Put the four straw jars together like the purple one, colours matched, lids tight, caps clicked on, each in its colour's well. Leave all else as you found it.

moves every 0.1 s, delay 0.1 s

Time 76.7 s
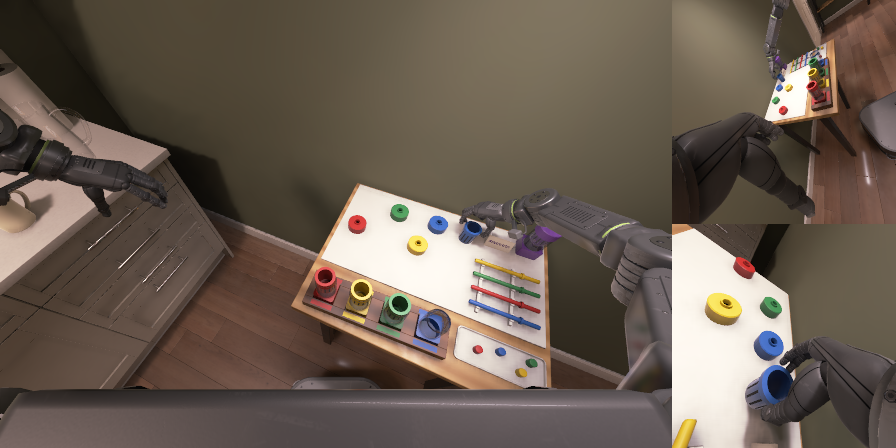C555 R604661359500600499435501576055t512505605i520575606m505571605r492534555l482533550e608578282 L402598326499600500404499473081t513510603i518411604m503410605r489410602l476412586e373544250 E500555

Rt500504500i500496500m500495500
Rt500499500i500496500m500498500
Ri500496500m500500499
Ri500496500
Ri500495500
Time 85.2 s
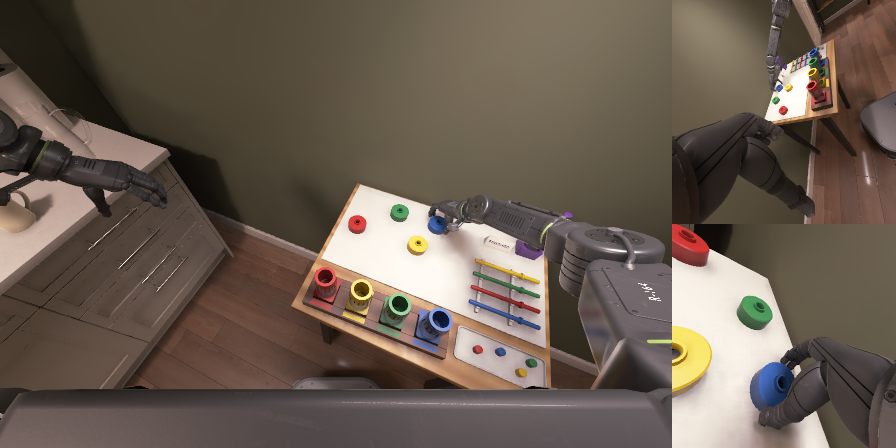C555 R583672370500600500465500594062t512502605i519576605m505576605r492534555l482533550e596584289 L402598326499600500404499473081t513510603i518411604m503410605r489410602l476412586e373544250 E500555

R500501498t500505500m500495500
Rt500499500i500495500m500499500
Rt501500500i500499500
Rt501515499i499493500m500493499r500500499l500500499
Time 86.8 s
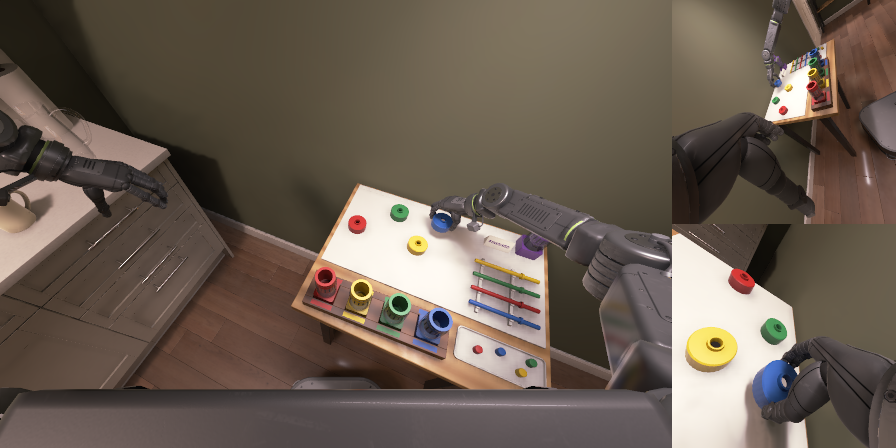C555 R582663365502600500435501576052t512507605i521571605m506571605r492534549l482534544e603581285 L402598326499600500404499473081t513510603i518411604m503410605r489410602l476412586e373544250 E500555

R484481451500446501500e512493490
R484482450500446501500r500501499l500501499e510492493
R485482449499446501500
R484481447499446501500
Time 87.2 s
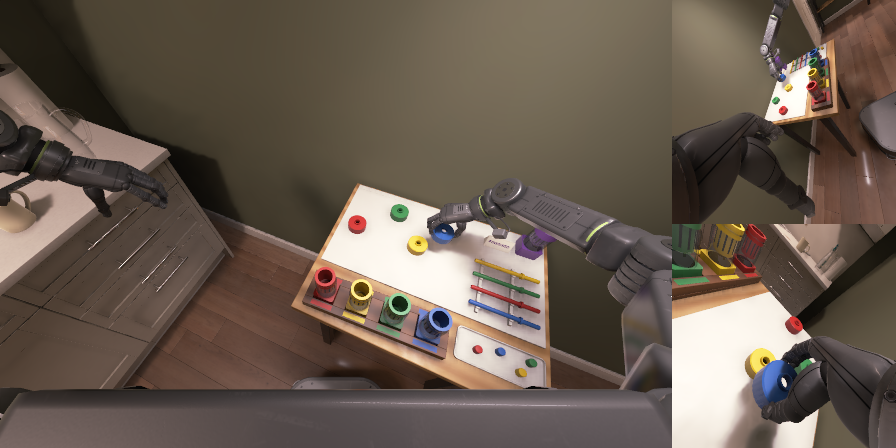C555 R577657351501600501405501530052t512507605i521571605m506571605r492535548l482535543e608578281 L402598326499600500404499473081t513510603i518411604m503410605r489410602l476412586e373544250 E500555

R484481445499446501500
R483481443499446500500r499501499
R483480442499446500500e507484499
R483480442499446500500e505476506
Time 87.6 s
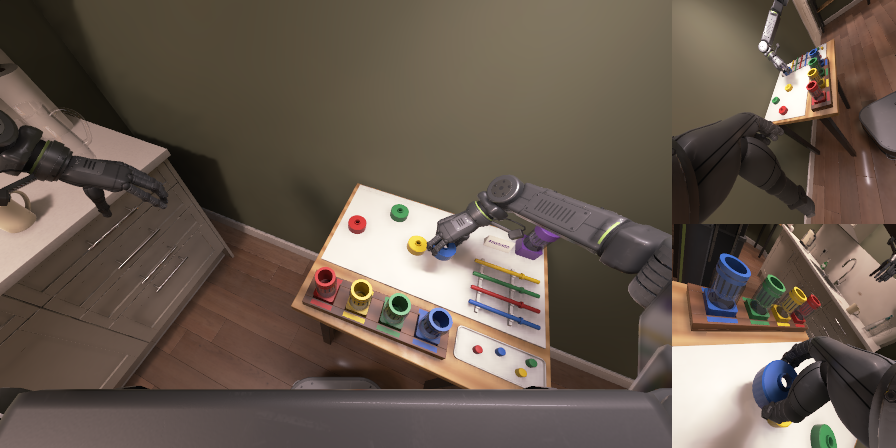C555 R572650333500600502406501467052t512507605i521571605m506571605r491536547l482536543e611575279 L402598326499600500404499473081t513510603i518411604m503410605r489410602l476412586e373544250 E500555

R483481443498446500500e503468510
R484482444498446500500e499465515
R485482446498446500500e494463520
R485482447499446500500e490462522
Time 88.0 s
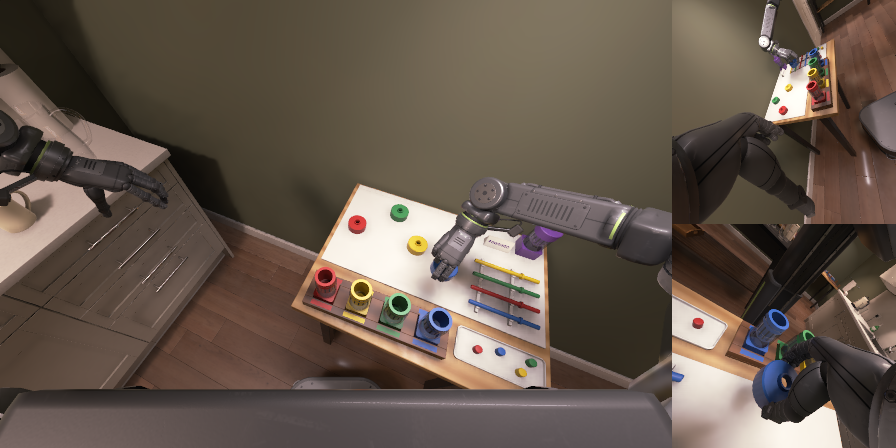C555 R567645318500600502434502425052t512507605i521571605m506571605r491536547l481536543e613567281 L402599326499600500404499473081t513510603i518411604m503410605r489410602l476412586e373544250 E500555

R485482447499446499500e487461523
R485482445499447499500e485465522
R486483445499448499500e481470523
R488491451498453499500e478478525
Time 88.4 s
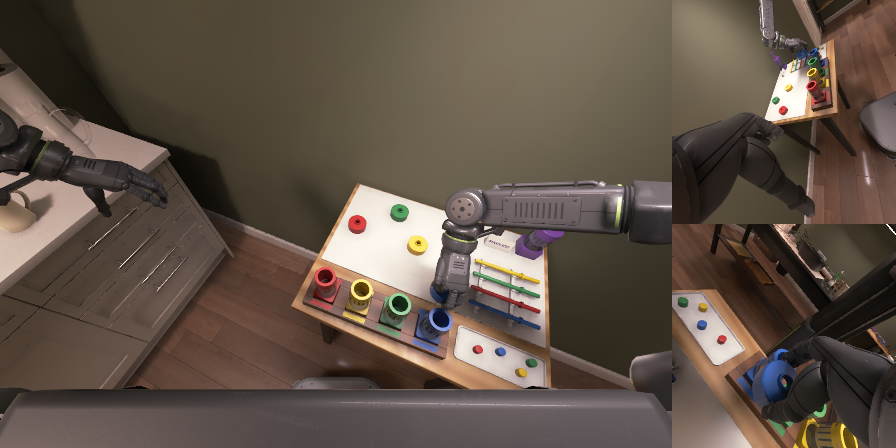C555 R562640302500600502485502401052t512507605i521571605m506571605r491536547l481536543e611555287 L402598326499600500404499473081t513510603i518411604m503410605r489410602l476412586e373544250 E500555

R490499460498460500500e477488523
R494504473499473500500e482496518
R497503485499485500500
hold
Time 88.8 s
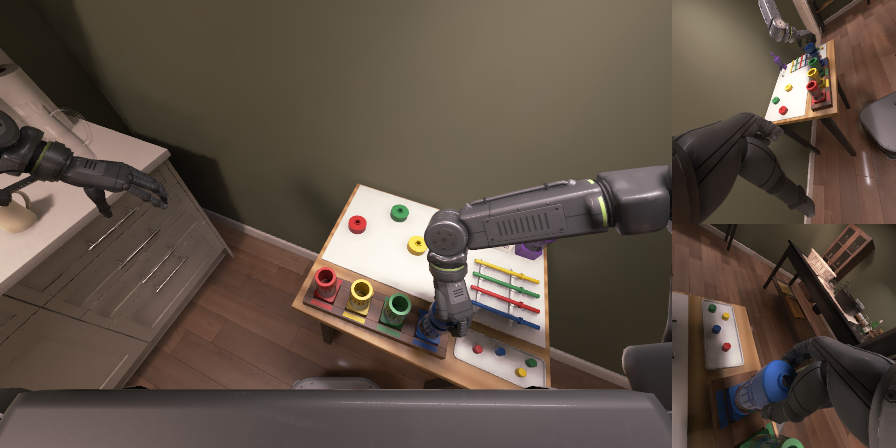C555 R558639289500600501532501405052t512507605i521571605m506571605r491536547l481536543e605550293 L402599326499600500404499473081t513510603i518411604m503410605r489410602l476412586e373544250 E500555

hold
hold
R501500499t504538490
hold
hold
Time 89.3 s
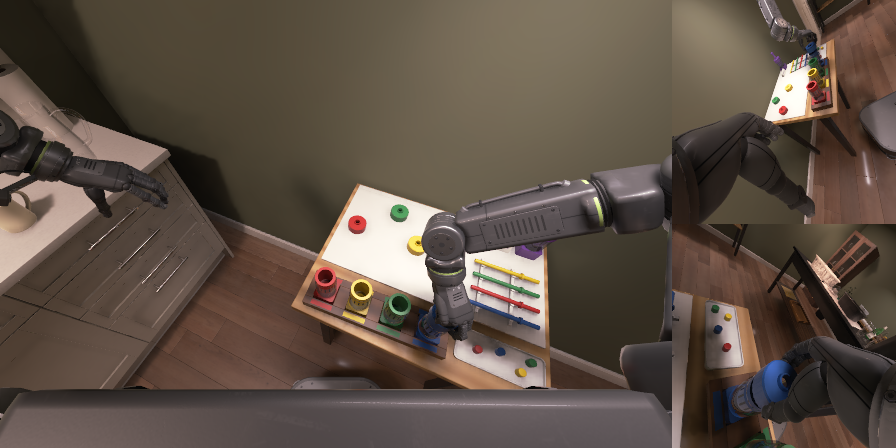C555 R558639288500600500535500406052t512507605i521571605m506571605r491536547l481536543e603550294 L402599326499600500404499473081t513510603i518411604m503410605r489410602l476412586e373544250 E500555

hold
R502500499
hold
hold
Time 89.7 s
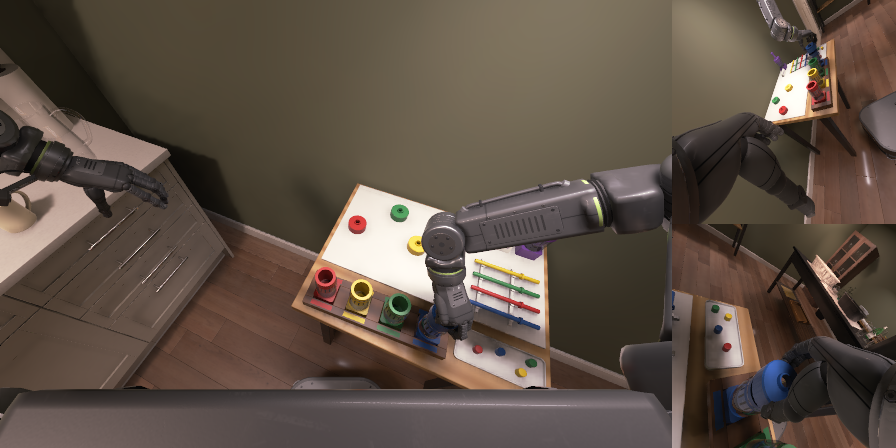C555 R558639288500600500535500406052t513507605i521571605m506571605r491536547l481536543e603550294 L402599326499600500404499473081t513510603i518411604m503410605r489410602l476412586e373544250 E500555

R501500499
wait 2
R500504499
R500507499501500501500
R501511499
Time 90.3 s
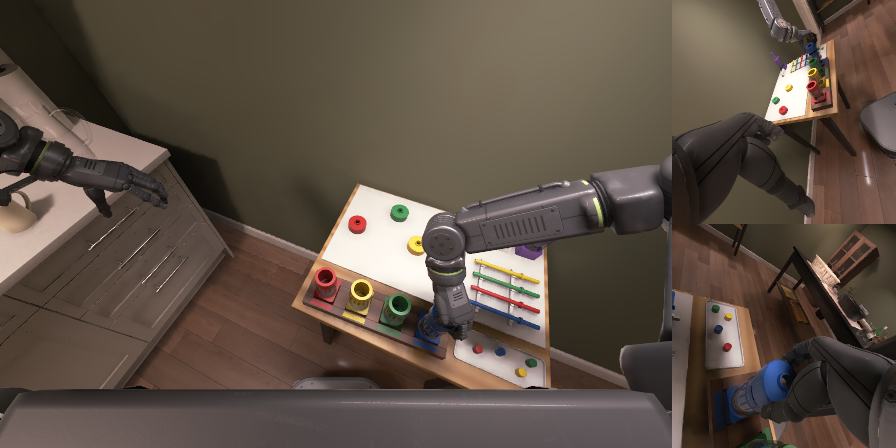C555 R558640288500600500535500406052t513507605i521571605m506571605r491536547l481536543e603550294 L402599326499600500404499473081t513510603i518411604m503410605r489410602l476412586e373544250 E500555

R501511499
R501511499
R501511499
R501512499
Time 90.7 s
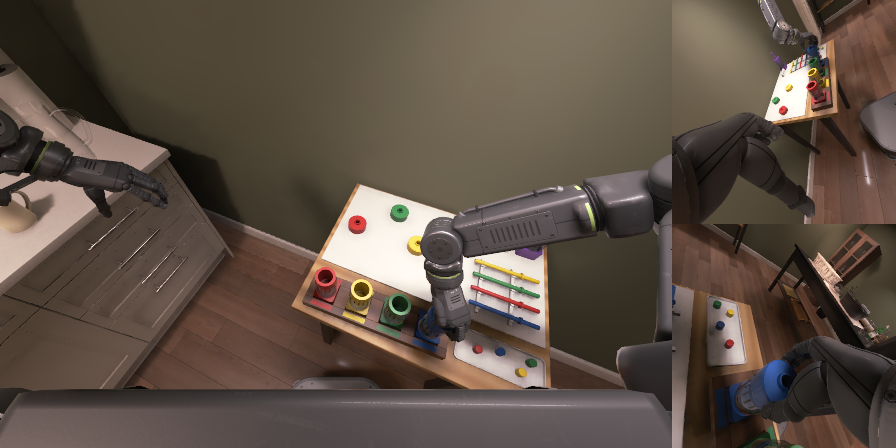C555 R558643288499600501535501406052t513507605i521571605m506571605r491536547l481536543e603552294 L402599326499600500404499473081t513510603i518411604m503410605r489410602l476412586e373544250 E500555

R501513498
R501510498
hold
hold
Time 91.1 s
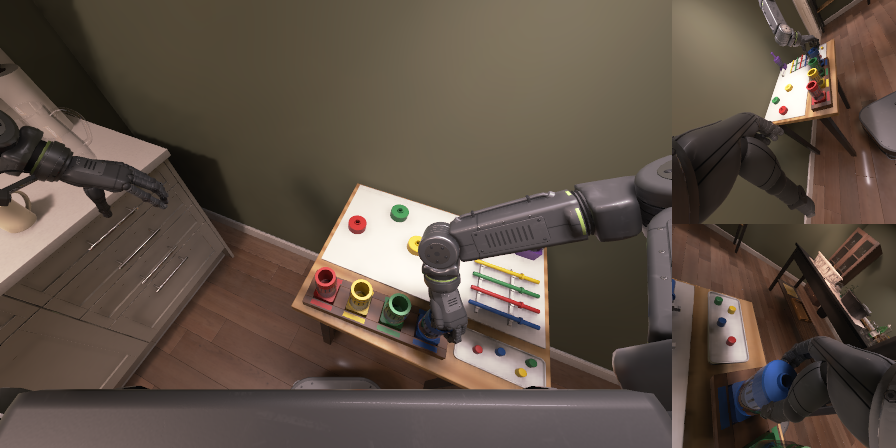C555 R558647288499600501535501406052t513507605i521571605m506571605r491536547l481536543e602555295 L402599326499600500404499473081t513510603i518411604m503410605r489410602l476412586e373544250 E500555

hold
R501501499500509500500
R501501499500521500500e510502491
R501501499500539501500
R501501499500554501500t502539490m499480495e534509465
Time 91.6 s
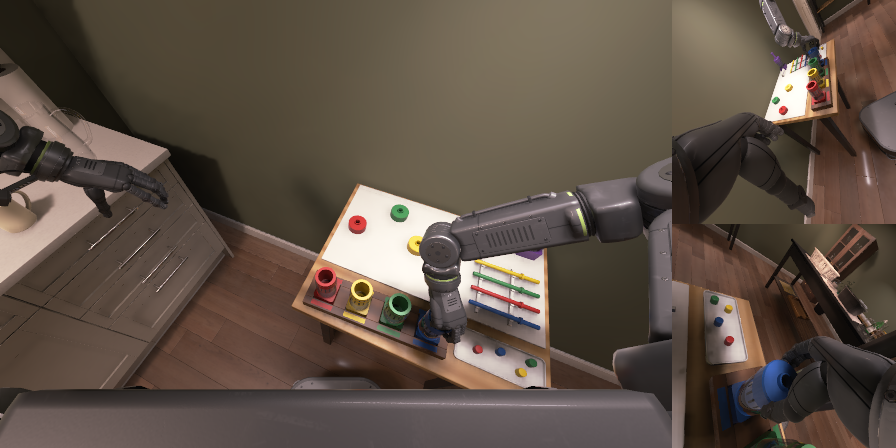C555 R558647288499600501528501404052t513507605i521571605m506571605r491536547l481536543e603555294 L402599326499600500404499473081t513510603i518411604m503410605r489410602l476412586e373544250 E500555

R501502499500565501500e542516451
R501502499500570500500
R501502499500572500500
R501502499500572500500
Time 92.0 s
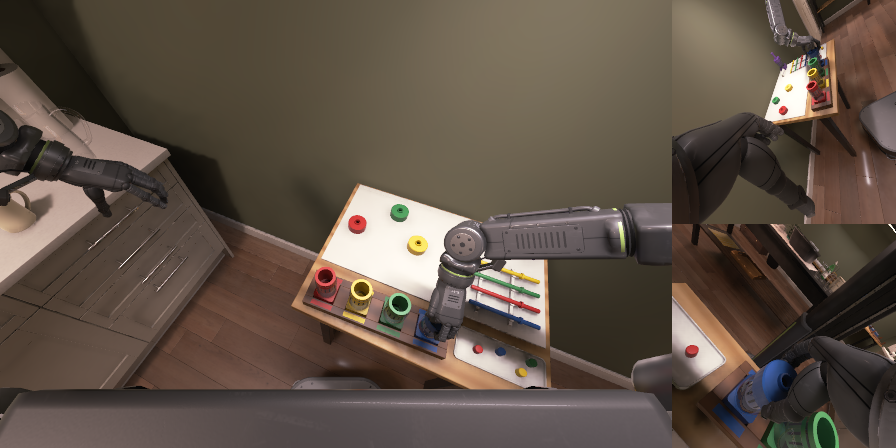C555 R558647288499600501468501405052t513507605i521571605m505571605r491536547l481536543e614558282 L402598326499600500404499473081t513510603i518411604m503410605r489410602l476412586e373544250 E500555

R501502499500573500500
R501502499501573501500
R502502500501573501500
R502503500501571501500
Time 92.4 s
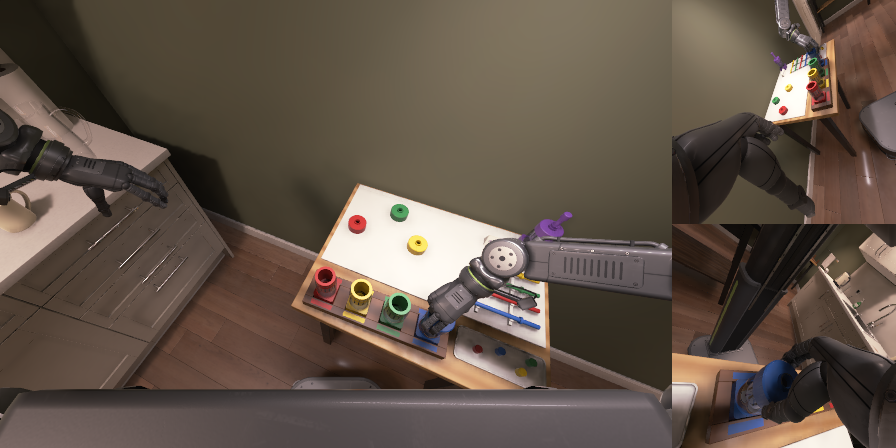C555 R558647288501600501411502454052t512507605i520571605m505571605r491536547l481536543e624559265 L402598327499600500404499473081t513510603i518411604m503410605r489410602l476412586e373544250 E500555

R501502500500565501500
R501502499500557501500
R501502499500551502500e504503472
R501503499500549501500
